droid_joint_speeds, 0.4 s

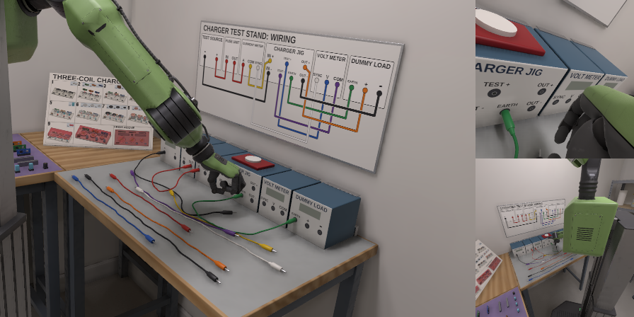R joints -24 47 100 -81 112, 291 -532 57, 7 -12 -99, -6 -99 12, 6, tips 17 32 106, 18 63 108, 7 43 74, -10 40 66. Torso joints 873. Base. Camera -828 -574 536, 95 2 -31, 6 -99 11

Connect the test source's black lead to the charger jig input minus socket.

[0.29, -0.20, -0.15, -0.46, 0.70, 0.94, 0.000, 0.000, 0.000, 0.000, 0.000, 0.000, 0.000, 0.000, 0.000, 0.000, 0.000, 0.000, 0.000, 0.000, 0.000, 0.000]
